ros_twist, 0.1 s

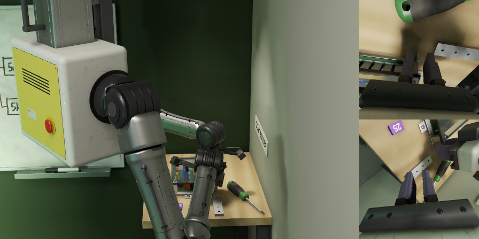R 362 -107 103, 38 52 -76, 64 45 63, 16. L 468 -5 41, 0 0 -100, -59 -81 0, 20. Base. Camera -624 -1296 884, 56 75 -34, 80 -61 -2

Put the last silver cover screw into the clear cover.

right_twist: {linear: {x: 0.000, y: 0.000, z: 0.000}, angular: {x: 0.00, y: 0.00, z: 0.00}}
right_gripper: {position: 0.016}
left_twist: {linear: {x: -0.003, y: -0.002, z: -0.063}, angular: {x: 0.00, y: 0.00, z: 0.00}}
left_gripper: {position: 0.020}
cmd_vel: {linear: {x: 0.000, y: 0.000}, angular: {z: 0.00}}
